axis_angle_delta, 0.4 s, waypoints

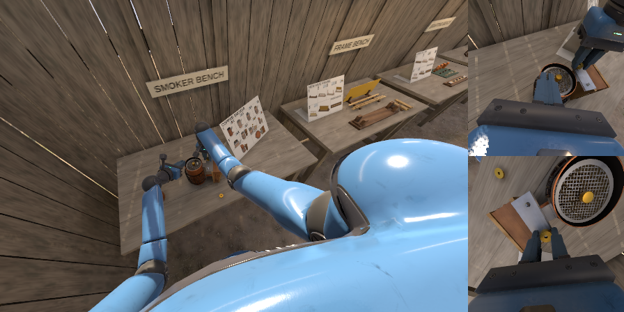R 663 -129 173, 0 0 -100, 63 78 0, 23. L 657 16 212, 64 -58 -50, -67 -74 0, 2. Base. Head -25 52. Camera 98 -32 904, 56 -26 -79, -42 -91 0

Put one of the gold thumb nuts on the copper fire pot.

right position: 0.0 0.1 0.0; rotation: 0.00 0.00 -1.00 50.6; gripper: 0.0
left position: 0.0 0.0 0.1; rotation: 0.30 0.91 -0.28 0.1; gripper: 0.6
base: 0.0 0.0 0.0
